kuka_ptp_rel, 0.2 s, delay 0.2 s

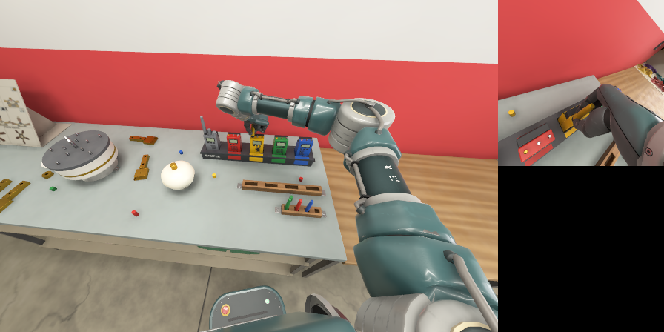R joints 89 25 -92 81 54 -102 126, 655 -117 954, 16 6 -99, 36 -93 0, 2, tips 15 35 124, 17 57 126, 6 45 63, -10 42 56, -22 42 51. Torso joints 662. Base. Head -9 50. Camera 130 -15 1379, 63 -10 -77, -16 -99 0

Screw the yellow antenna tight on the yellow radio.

PTP_REL {A1 0.69, A2 -4.21, A3 -1.09, A4 -9.00, A5 4.39, A6 -2.85, A7 7.86}
GRIP(0.0)
